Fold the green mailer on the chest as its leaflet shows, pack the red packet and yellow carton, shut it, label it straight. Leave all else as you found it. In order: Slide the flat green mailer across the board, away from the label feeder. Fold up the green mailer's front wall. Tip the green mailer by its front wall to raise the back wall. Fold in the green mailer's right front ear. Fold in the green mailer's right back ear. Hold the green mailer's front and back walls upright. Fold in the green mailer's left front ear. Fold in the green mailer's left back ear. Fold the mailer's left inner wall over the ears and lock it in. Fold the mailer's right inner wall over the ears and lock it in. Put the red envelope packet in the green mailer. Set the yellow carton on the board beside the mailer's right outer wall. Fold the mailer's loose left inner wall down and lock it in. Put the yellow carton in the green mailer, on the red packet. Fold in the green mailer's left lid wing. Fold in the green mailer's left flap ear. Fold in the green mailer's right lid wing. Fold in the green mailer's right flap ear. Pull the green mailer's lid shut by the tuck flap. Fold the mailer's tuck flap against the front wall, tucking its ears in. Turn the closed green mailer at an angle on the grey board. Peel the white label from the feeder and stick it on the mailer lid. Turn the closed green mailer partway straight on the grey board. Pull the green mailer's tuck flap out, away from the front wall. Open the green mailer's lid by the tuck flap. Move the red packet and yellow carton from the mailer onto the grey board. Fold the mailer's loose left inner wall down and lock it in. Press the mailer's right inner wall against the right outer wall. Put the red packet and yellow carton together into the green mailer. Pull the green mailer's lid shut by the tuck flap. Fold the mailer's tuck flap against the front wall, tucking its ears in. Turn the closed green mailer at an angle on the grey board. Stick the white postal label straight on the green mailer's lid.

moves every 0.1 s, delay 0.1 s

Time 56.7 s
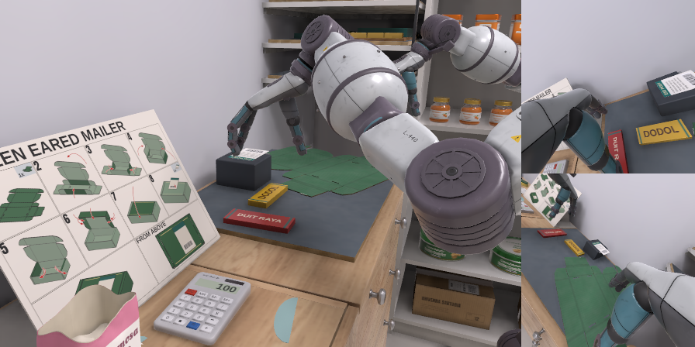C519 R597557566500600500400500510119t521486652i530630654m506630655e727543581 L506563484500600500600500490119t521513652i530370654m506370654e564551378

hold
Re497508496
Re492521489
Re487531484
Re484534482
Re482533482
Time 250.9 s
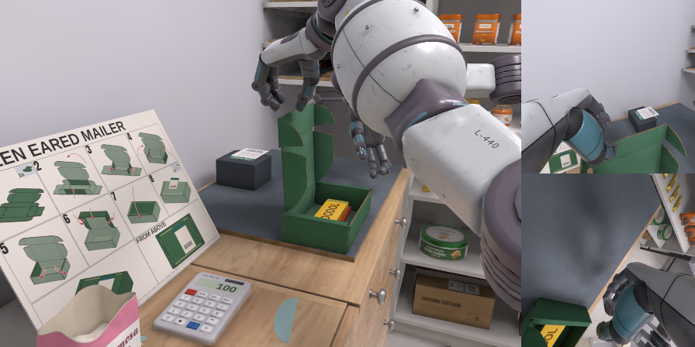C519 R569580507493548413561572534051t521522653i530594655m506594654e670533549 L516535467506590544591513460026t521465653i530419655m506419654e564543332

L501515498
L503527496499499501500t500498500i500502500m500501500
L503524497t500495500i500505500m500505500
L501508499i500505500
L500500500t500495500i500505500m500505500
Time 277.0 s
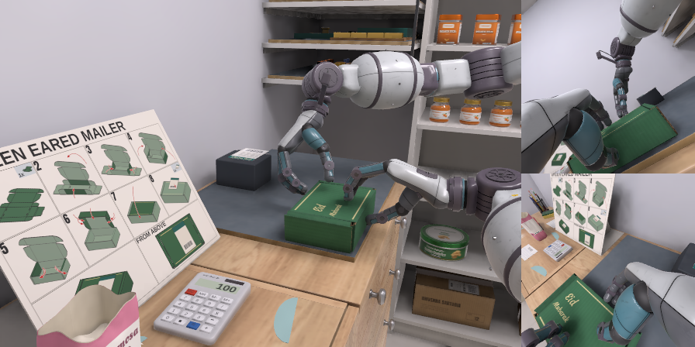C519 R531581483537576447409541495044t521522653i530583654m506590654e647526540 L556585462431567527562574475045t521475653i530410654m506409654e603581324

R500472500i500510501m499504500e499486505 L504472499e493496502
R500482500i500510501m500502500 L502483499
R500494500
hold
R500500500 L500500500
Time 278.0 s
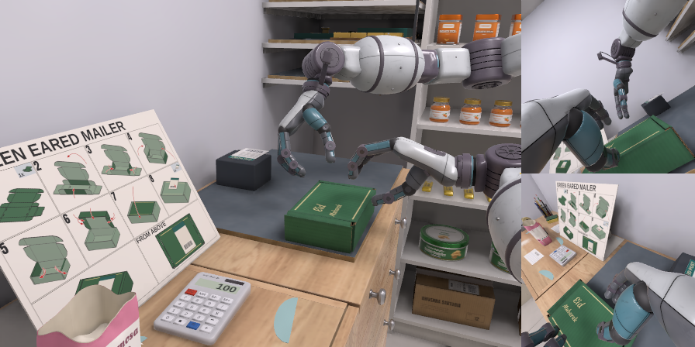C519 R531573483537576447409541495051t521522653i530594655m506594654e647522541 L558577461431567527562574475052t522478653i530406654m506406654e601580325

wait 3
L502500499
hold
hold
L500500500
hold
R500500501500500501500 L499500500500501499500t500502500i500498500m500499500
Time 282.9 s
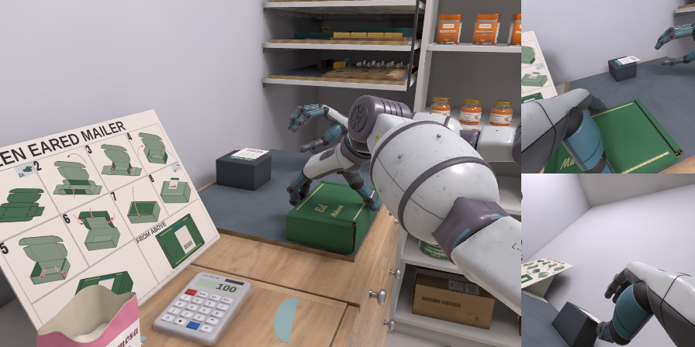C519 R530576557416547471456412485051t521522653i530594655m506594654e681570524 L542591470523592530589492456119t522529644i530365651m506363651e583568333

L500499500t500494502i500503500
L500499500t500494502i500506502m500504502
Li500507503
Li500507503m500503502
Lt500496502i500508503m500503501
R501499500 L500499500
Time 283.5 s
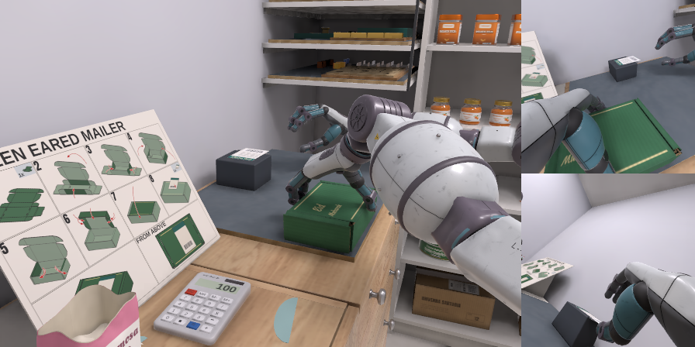C519 R530576557416547471456412485051t521522653i530594655m506594654e681570524 L542591470523592531590492456119t521523646i530366651m506365652e583568333

hold
hold
hold
L501499506500492500500
L501499511500485500500
L502500515500482500500
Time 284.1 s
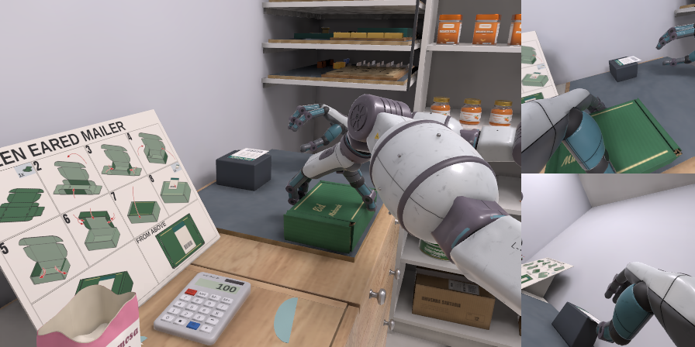C519 R531576557416547471456412485051t521522653i530594655m506594654e681570524 L542590471522592532592492462119t521523646i530366651m506365652e585570336

R500500501 L501499515500481500500e508509525
L501499514500481501500
L501499514499481501500
L502500514499481500500
L501498516500481500500
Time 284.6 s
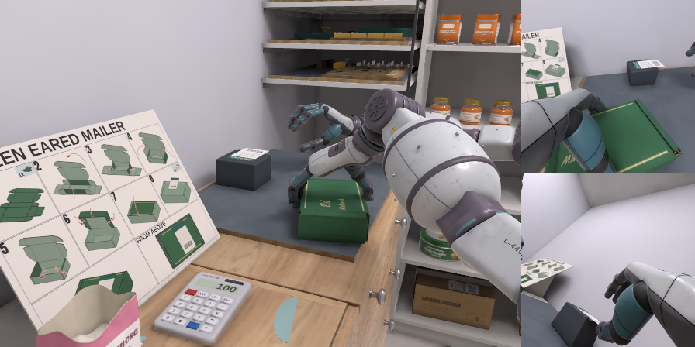C519 R530576557416547471456412485051t521522653i530594655m506594654e681570524 L542590478510592537599491494119t521523646i530366651m506365652e590575350

L501499515500482500500
L501499515499482501500
L502499515499481501500e507503535
L502499515499481501500e507501536
L502499515500481500500e509500536
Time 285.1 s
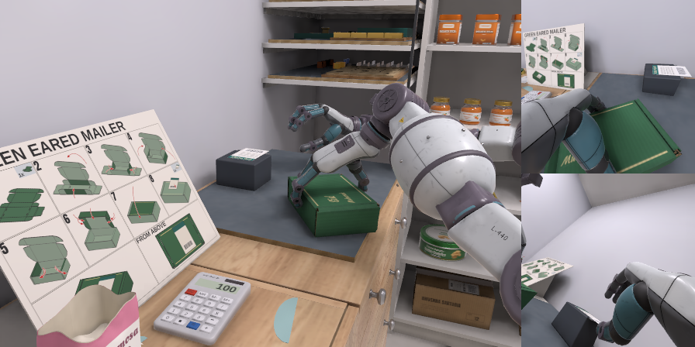C519 R531576557416547471456412485051t521522653i530594655m506594654e681570524 L542590486498592539596491526119t521523646i530366651m506365652e594577367

L501498516500481500500e510499537
L500499516499481500500e510497538
L501501514499483500500t501497501i499506502m500501500e509497535
L501500509499489501500t500499500i500502501
Lt500501500i500499500m500499500
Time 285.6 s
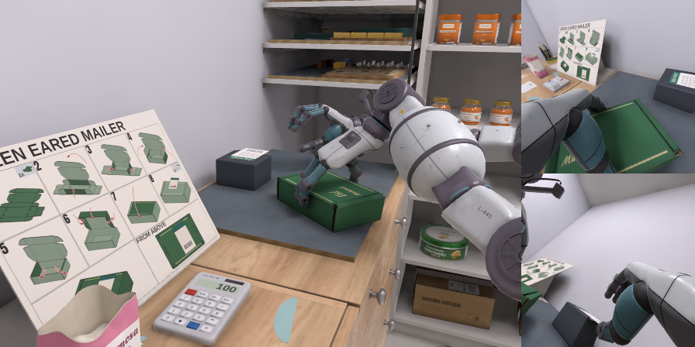C519 R531576557416547471456412485051t521522653i530594655m506594654e681570524 L541590493486592536584491554119t522523646i530366651m506365652e599577384

L499499500500499500500
Lt500501499i500500499m500499499
Lt499501499i500499499m500498499
Lt502503497i500497497m500496497
Lt501506496i500492495m500492495
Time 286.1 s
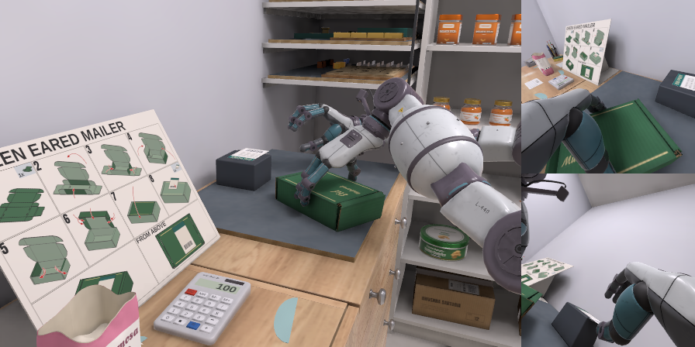C519 R531576557416547471456412485051t521522653i530594655m506594654e681570524 L541590494486592536583491556119t521526645i530364650m506363651e599576384

Lt499504497i500492495
Lt499501499
Lt499498501
L500501500
L500499500
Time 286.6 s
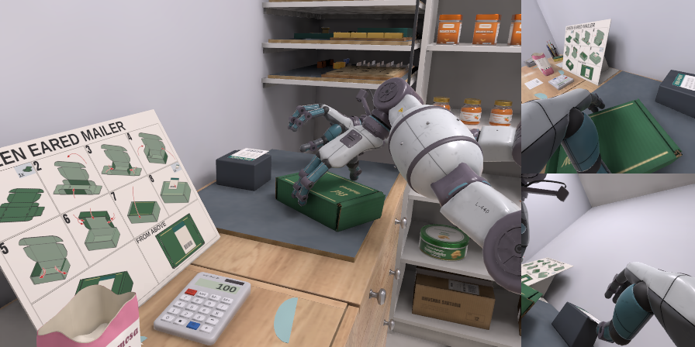C519 R531576557416547471456412485051t521522653i530594655m506594654e681570524 L541590493486592536583491556119t521529643i530356645m505356646e599576384

L500488500
R500500500 L500474501
L500466502
L500468502e490489509
L500480501e492492505
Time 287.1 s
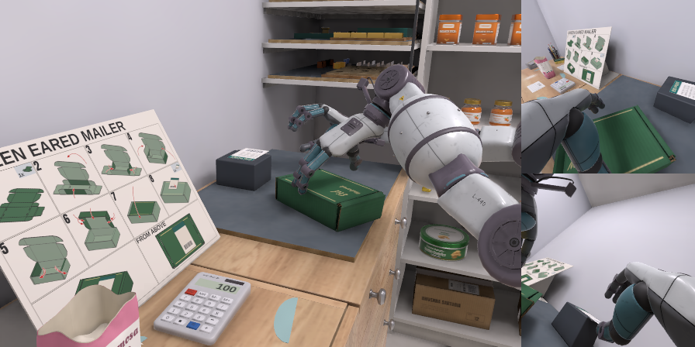C519 R531576557416547471456412485051t521522653i530594655m506594654e681570524 L541580494486592536583491556119t521528643i530356645m505356646e596573387

hold
hold
L500500500
hold
Rt500496501i499505501m500495498
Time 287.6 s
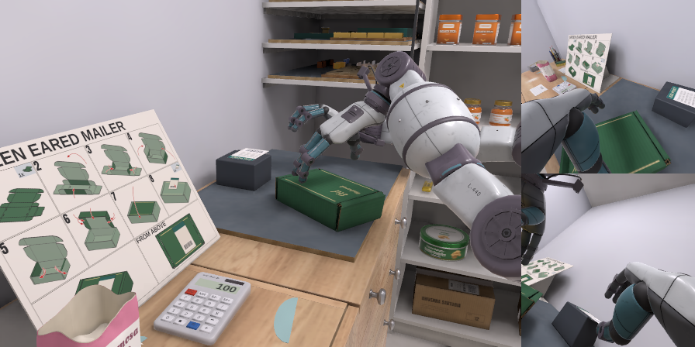C519 R531576557416547471456412485051t521522653i530594655m506594654e681570524 L541576494486592536583491556119t521528643i530356645m505356646e595572388

Rt500485502i497517502m501476485
Rt500473501i494526500m501467465
Rt500471498i493525498m502468447
Rt500479497i495517497m501483461
Ri497510497m501495480
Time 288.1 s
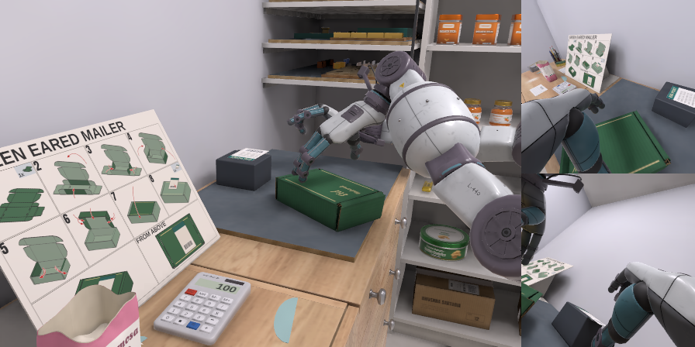C519 R531576557416547471456412485076t521494654i523623655m507556608e681570524 L541576494486592535583491556119t521528643i530356645m505356646e595572388

Rm501499492
Rm501500494
Rt500501500i499498500 L500499499500501501500
R497501503t500504501i499495501 L497497496499507503500
R494502505t500507501i500493500 L495495493499514505500
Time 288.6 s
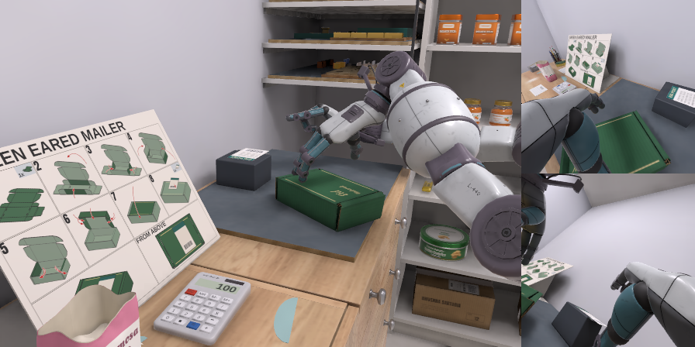C519 R531576557416547471456412485081t521488652i521624655m509554594e681570524 L541576494485592536583492555119t521528643i530356645m505356646e594572386

R491502507t500510501i500494500 L492493491499518505500
R491502506t500511501i500493499 L492493490499519506500
R491502507t500511500i500492499 L492492490499519506500e483496464
R492502508t500511500i500490500 L493493491500519506500e484495464
R492501508t500510500i500490500 L493492491500519506500e485494464
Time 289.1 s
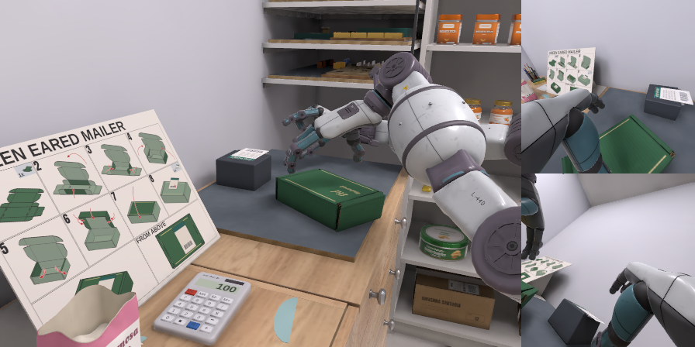C519 R526577560416546471456411485059t521503654i521610655m509554593e674567524 L538573489487592537596503526119t521528643i530356645m505356646e587571370

R492502507t500510500i500489500 L493492491500519506500
R492503507t500510500i500489500 L493492490499519505500
R492503507t500509500i500489500 L492492490499519505500
R491502508t500509500i501490500 L492492491500519506500
R492502508501500500500t500509500i501490500 L492492491500519506500e487487465
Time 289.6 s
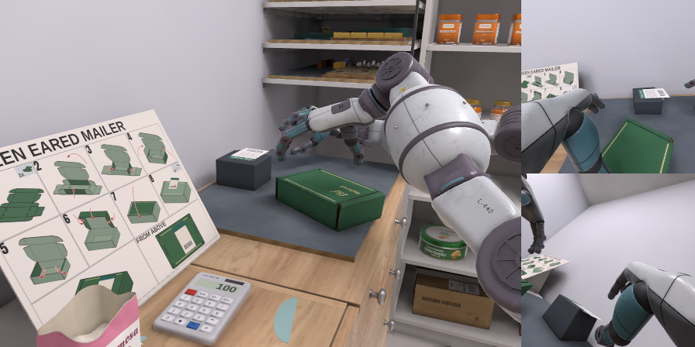C519 R522578564416546471456411485035t521518654i521593655m509554593e666563525 L534569485490592539599513493119t521528643i530356645m506356646e581567354

R492502508t500510500i501494500 L493492491500519505500
R492502508500500500500t500510500i501494500 L492492490500519505500
R491503507t500501499m500501499 L492493490500519506500
R492502507t501504499i501492499m500500497 L491492491500519506500t500499501i500503502m500502501
R494501503t500502500i500499500m499500500 L492493491499519506500t501495503i500507504m500505503
